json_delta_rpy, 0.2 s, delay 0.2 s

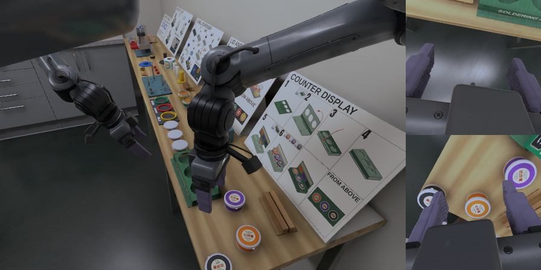R 183 -166 130, 1 -2 -100, 98 18 0, 71. L 253 142 86, 41 -29 -87, -58 -81 0, 94. Base. Camera -124 -360 558, 66 47 -59, 57 -82 -1

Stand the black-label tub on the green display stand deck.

{"right": {"position": {"x": -33.6, "y": -24.7, "z": -18.9}, "rotation": {"roll": -3.2, "pitch": -0.8, "yaw": 3.2}}}
